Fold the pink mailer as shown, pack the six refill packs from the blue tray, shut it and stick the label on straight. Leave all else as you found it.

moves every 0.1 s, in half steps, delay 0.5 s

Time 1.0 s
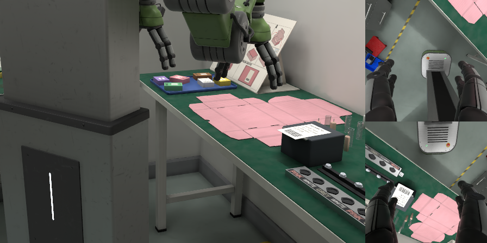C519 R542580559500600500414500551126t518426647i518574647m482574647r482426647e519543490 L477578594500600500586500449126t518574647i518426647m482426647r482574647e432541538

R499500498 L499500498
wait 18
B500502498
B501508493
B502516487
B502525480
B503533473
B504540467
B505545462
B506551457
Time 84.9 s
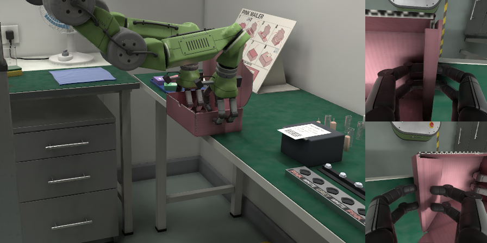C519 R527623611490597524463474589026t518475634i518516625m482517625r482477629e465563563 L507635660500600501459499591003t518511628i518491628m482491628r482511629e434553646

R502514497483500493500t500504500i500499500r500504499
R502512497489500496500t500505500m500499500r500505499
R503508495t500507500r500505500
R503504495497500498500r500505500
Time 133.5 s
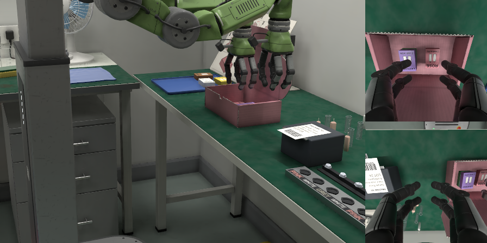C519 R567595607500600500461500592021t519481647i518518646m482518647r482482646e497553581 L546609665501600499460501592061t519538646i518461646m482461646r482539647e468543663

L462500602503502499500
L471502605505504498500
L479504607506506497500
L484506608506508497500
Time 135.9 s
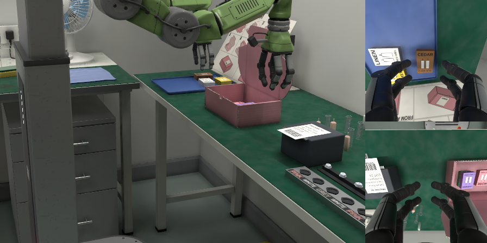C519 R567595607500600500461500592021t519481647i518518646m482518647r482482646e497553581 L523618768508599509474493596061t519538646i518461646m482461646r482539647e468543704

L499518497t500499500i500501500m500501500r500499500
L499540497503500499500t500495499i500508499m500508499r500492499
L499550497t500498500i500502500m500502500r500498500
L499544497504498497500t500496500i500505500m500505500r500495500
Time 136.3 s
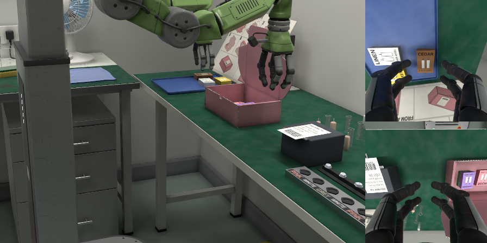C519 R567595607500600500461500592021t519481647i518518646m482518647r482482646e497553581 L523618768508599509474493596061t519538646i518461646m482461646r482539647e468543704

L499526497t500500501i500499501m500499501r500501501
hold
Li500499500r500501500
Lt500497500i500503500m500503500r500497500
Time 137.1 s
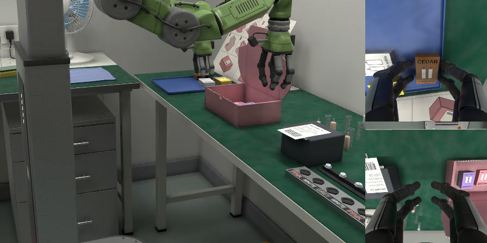C519 R567595607500600500461500592021t519481647i518518646m482518647r482482646e497553581 L524629767509599511473492596054t519535647i518465647m482465646r482535647e469546704

Lt500483496i500520494m500521494r500478494
L497492496
L497454496r500479494
L499420497
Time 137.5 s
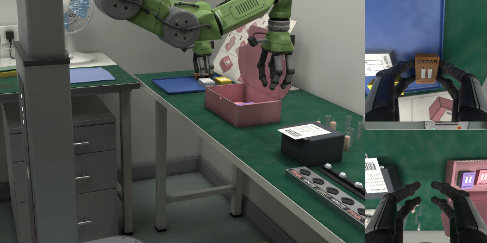C519 R567595607500600500461500592021t519481647i518518646m482518647r482482646e497553581 L524629768509599511473492596045t519532646i518471646m482471646r482530646e469547704

L498436499m500520494
L498476499
hold
L500496500
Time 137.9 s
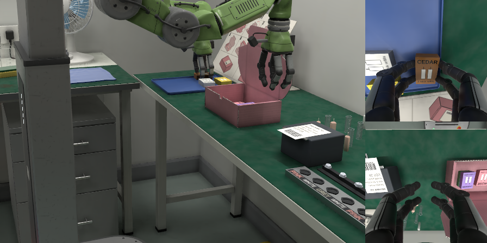C519 R567595607500600500461500592021t519481647i518518646m482518647r482482646e497553581 L523625767509599511473492596040t519529646i518473645m482472646r482528646e468546703

hold
L499492493
L506470464
L512448433500498500500e490510456
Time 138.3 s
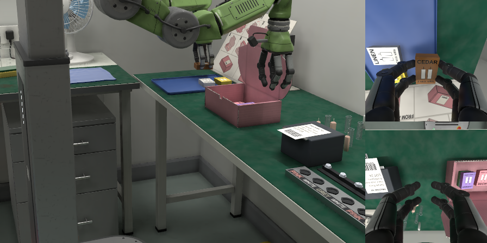C519 R567595607500600500461500592021t519481647i518518646m482518647r482482646e497553581 L524617767509599511473492596040t519529646i518473645m482472646r482528646e467544703

L513458407500496500500
L513480390499494502500
L512494383499494502500
L511494385497492501500
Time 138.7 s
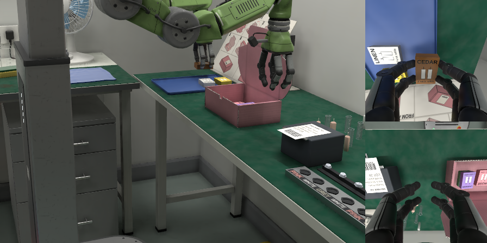C519 R567595607500600500461500592021t519481647i518518646m482518647r482482646e497553581 L524615765509599511473492596040t519529646i518473645m482472646r482528646e467545700

L511496385497492501500
L511496385498494499500
L511496385498494499500
L512496383497494501500
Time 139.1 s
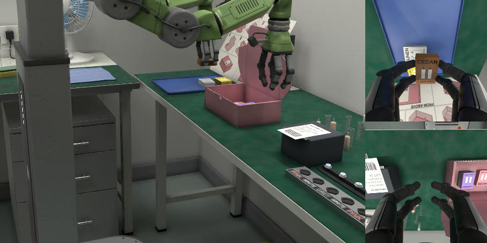C519 R567595607500600500461500592021t519481647i518518646m482518647r482482646e497553581 L527609743509599512470491595040t519529646i518473645m482472646r482528646e462548687

L512496383497494501500
L514496384497494501500
L524496387498494499500
L533496390
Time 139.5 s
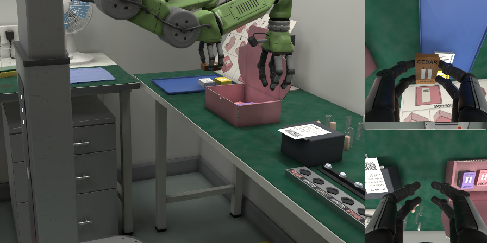C519 R567595607500600500461500592021t519481647i518518646m482518647r482482646e497553581 L529608719508599512465491593040t519529646i518473645m482472646r482528646e456550675

L539500393
L547500395
L548506396
L543520405
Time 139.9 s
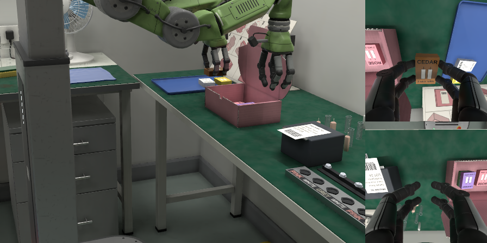C519 R567595607500600500461500592021t519481647i518518646m482518647r482482646e497553581 L533608695508599512460492591040t519529646i518473645m482472646r482528646e453549667

L529556436
L512584470
L502570492498500499500
L498538499t500490497i500514497m500515496r500485496
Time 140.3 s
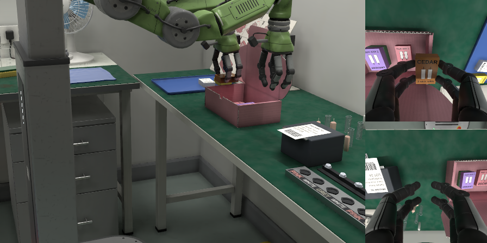C519 R567595607500600500461500592021t519481647i518518646m482518647r482482646e497553581 L542608673507599513460491591040t519529646i518473645m482472646r482528646e460547663

L497514501t500496499i500505499m500505499r500495499
Lt500501500i500499500m500499500r500501500
Lt500501500m500499500r500501500
Lt500502500i500499500m500499500r500502500
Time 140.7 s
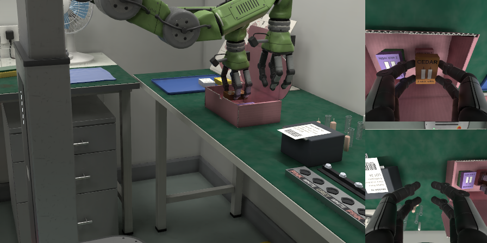C519 R567595607500600500461500592021t519481647i518518646m482518647r482482646e497553581 L546622664507599512460491591040t519529646i518473645m482472646r482528646e465550660

Lt500502500i500498500m500498500r500502500
L497500501t500504500i500497500m500497500r500503500
Lt500503500
Li500497500m500497500r500502500
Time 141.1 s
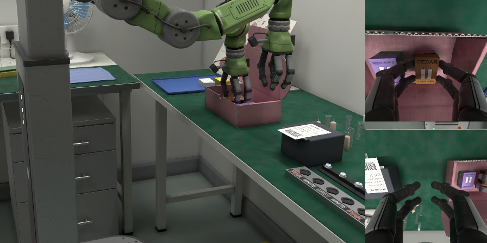C519 R567595607500600500461500592021t519481647i518518646m482518647r482482646e497553581 L546624664507599512460492591044t519531646i518471646m482470646r482530646e465551660

Lr500502500
Li500498500
Li500498501r500502501
hold
hold
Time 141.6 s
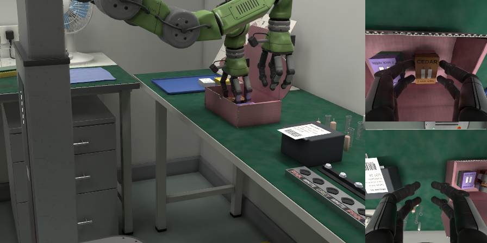C519 R567595607500600500461500592021t519481647i518518646m482518647r482482646e497553581 L546624664508599512460492591051t519535646i518468646m482467646r482533646e465551660

hold
hold
L496498503
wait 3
L497454501
L492412510t499503501i500497500m500496501r500502500
L478416540t499504501i500496500m500495501r500504500
